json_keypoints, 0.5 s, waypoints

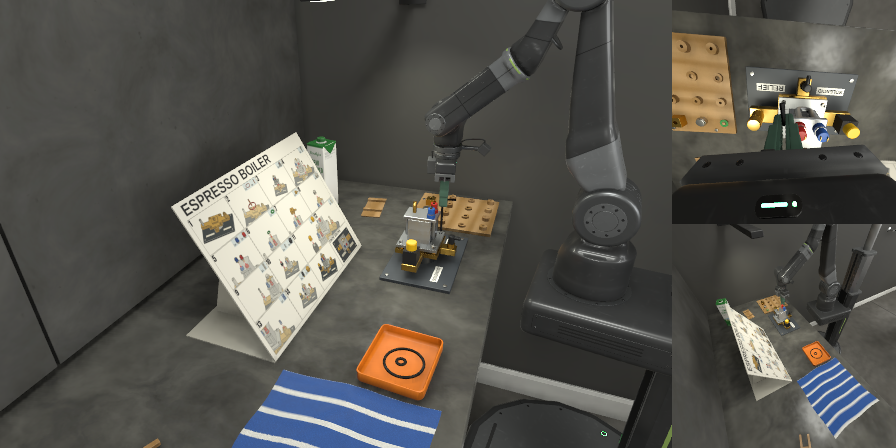R 418 -59 157, 0 1 -100, -29 96 1, 4. Base. Camera 83 992 664, 47 -75 -46, -86 -51 -4
{"arm": {"points": [418.7, -60.4, 276.9, 421.9, -71.0, 156.8, 414.8, -47.8, 157.0]}, "base": [0.0, 0.0, 0.000]}

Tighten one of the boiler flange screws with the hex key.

{"arm": {"points": [420.1, -61.1, 277.7, 428.2, -62.9, 157.5, 409.2, -56.8, 157.8]}}
